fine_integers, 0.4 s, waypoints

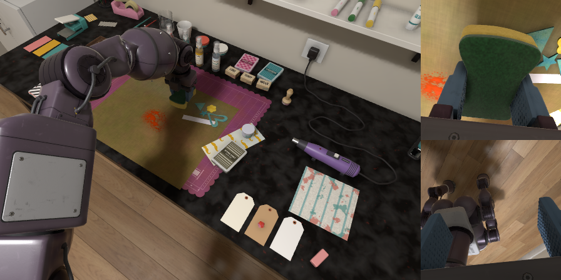R 530 -306 304, 0 0 -100, 0 -100 0, 94. L 524 824 73, -1 0 -100, 81 -58 -1, 46. Camera 486 187 726, 12 54 -83, 98 -20 1
52998,-30597,30398,31414,17,-3,9400,52380,82394,7261,-27882,-14329,115,4603

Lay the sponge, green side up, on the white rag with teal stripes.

53043,-30549,30380,31419,21,-6,9400,58253,73628,7923,-28234,-13822,169,4339
